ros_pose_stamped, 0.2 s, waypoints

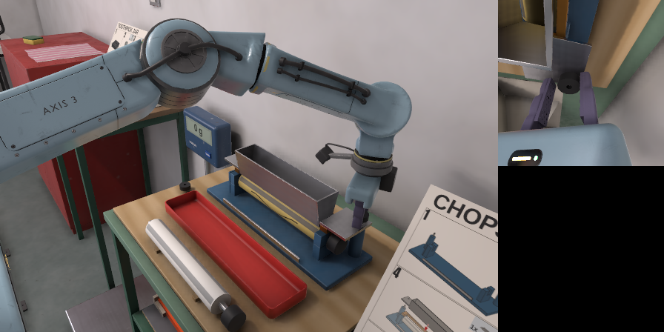R 735 -164 118, 0 0 -100, 91 42 0, 35. Base. Camera 213 -495 533, 53 69 -49, 79 -61 1
pose: {position: {x: 0.7346, y: -0.1643, z: 0.1181}, orientation: {x: 0.538, y: 0.843, z: -0.001, w: 0.000}}
gripper: {position: 0.0351}
base: {forward: 0.0000, left: 0.0000, turn_left: 0.000}

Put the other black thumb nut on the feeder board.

pose: {position: {x: 0.7349, y: -0.1674, z: 0.1189}, orientation: {x: 0.613, y: 0.790, z: -0.001, w: 0.000}}
base: {forward: 0.0000, left: -0.0003, turn_left: 0.000}
